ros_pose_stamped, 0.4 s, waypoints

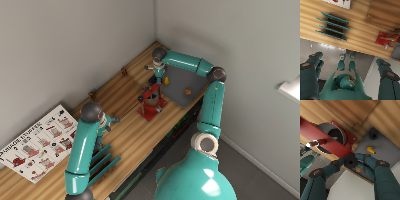R 453 -482 1053, 0 0 -100, 46 -89 0, 25, tips 0 -21 145, 12 20 146, -12 21 146. L 439 -30 1226, 0 0 -100, 0 -100 0, 126, tips 0 75 145, 12 -74 147, -12 -74 147. Base. Camera 90 81 2076, 29 -36 -88, -84 -54 -6
right_pose: {position: {x: 0.4534, y: -0.4816, z: 1.0531}, orientation: {x: -0.972, y: -0.235, z: -0.002, w: 0.001}}
right_gripper: {position: 0.0246}
right_thumb: {thumb_x: 0.0000, thumb_y: -0.0211, thumb_z: 0.1449}
right_index: {index_x: 0.0115, index_y: 0.0199, index_z: 0.1459}
right_middle: {middle_x: -0.0115, middle_y: 0.0213, middle_z: 0.1462}
left_pose: {position: {x: 0.4388, y: -0.0298, z: 1.2264}, orientation: {x: 1.000, y: 0.001, z: 0.000, w: 0.001}}
left_gripper: {position: 0.1261}
left_thumb: {thumb_x: 0.0000, thumb_y: 0.0751, thumb_z: 0.1454}
left_index: {index_x: 0.0115, index_y: -0.0741, index_z: 0.1465}
left_middle: {middle_x: -0.0115, middle_y: -0.0741, middle_z: 0.1465}
base: {forward: 0.0000, left: 0.0000, turn_left: 0.000}

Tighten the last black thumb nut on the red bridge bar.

right_pose: {position: {x: 0.4544, y: -0.4817, z: 1.0514}, orientation: {x: -0.974, y: 0.228, z: -0.001, w: 0.004}}
right_gripper: {position: 0.0095}
right_thumb: {thumb_x: 0.0000, thumb_y: -0.0059, thumb_z: 0.1402}
right_index: {index_x: 0.0115, index_y: 0.0091, index_z: 0.1430}
right_middle: {middle_x: -0.0115, middle_y: 0.0085, middle_z: 0.1424}
left_pose: {position: {x: 0.4385, y: -0.0300, z: 1.2265}, orientation: {x: 1.000, y: 0.001, z: 0.000, w: 0.000}}
base: {forward: -0.0001, left: -0.0002, turn_left: 0.000}
